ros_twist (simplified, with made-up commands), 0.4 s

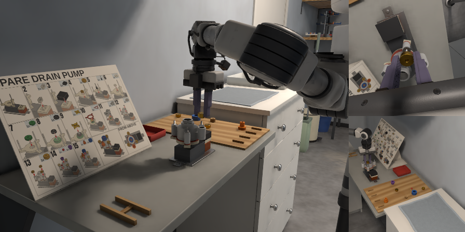R 580 -13 144, 1 0 -100, -91 43 0, 23. Base. Camera 419 858 363, 26 -93 -26, -96 -27 1

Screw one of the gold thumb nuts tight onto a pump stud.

twist: {linear: {x: -0.001, y: 0.000, z: -0.004}, angular: {x: 0.00, y: 0.00, z: 0.00}}
gripper: {position: 0.015}
cmd_vel: {linear: {x: 0.000, y: 0.000}, angular: {z: 0.000}}
